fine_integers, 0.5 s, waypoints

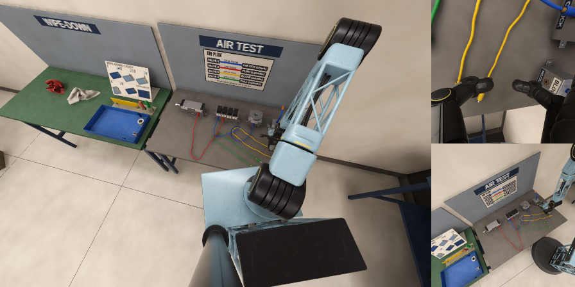R 469 -280 92, 25 -11 -96, 91 -30 27, 31, tips 0 -28 157, 30 125 157, 0 26 160, -30 125 156. Camera 2 195 1094, 45 -6 -89, -13 -99 0
46919,-27976,9182,23425,16971,2041,3062,0,-2823,15744,3034,12486,15678,0,2569,15990,-3034,12497,15633

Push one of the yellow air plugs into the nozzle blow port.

40297,-36219,5733,26864,12876,-2530,3092,0,-2818,15748,3034,12500,15625,0,2659,15963,-3034,12527,15635
